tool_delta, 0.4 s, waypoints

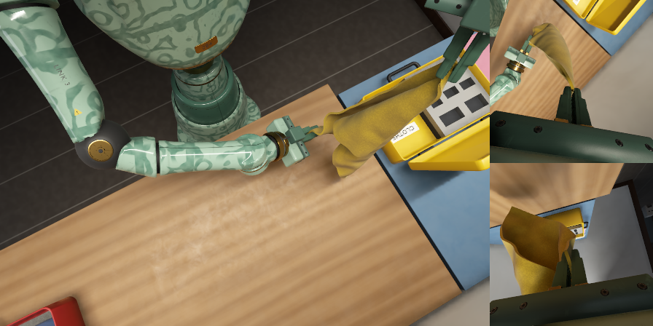R 175 691 223, 80 44 40, -44 -1 90, 3. L 253 313 182, 12 94 -32, 76 -30 -57, 3. Base. Camera 874, -1 98 20, 100 1 0

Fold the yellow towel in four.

R497495459499509500497 L497501501501496470498
